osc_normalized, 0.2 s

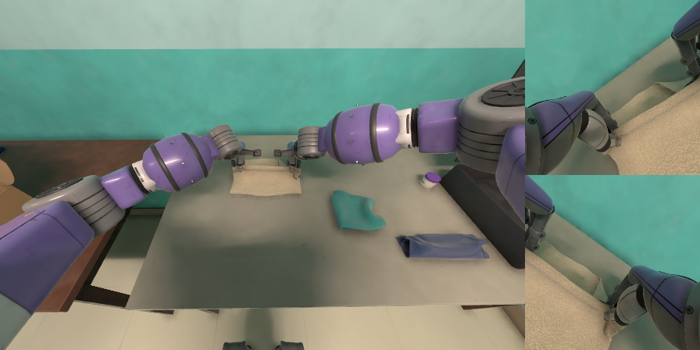R 615 -105 52, 1 0 -100, 100 0 1, 0, tips 15 35 125, 22 51 126, 4 50 125, -12 47 122. L 616 81 53, 2 0 -100, -100 0 -2, 1, tips 15 -34 125, 21 -50 126, 4 -50 126, -12 -47 122. Base. Head 0 49. Camera 161 0 520, 66 0 -75, 0 -100 0

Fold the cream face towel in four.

[0.005, 0.001, 0.117, 0.001, -0.025, 0.000, 1.00, 0.000, 0.000, 0.000, 0.000, 0.000, 0.000, 0.000, 0.000, 0.000, 0.000, 0.000, 0.000, 0.004, 0.000, 0.116, -0.001, -0.027, 0.000, 1.00, 0.000, 0.000, 0.000, 0.000, 0.000, 0.000, 0.000, 0.000, 0.000, 0.000, 0.000, 0.000, 0.000, 0.000, 0.000, 0.000, 0.000]
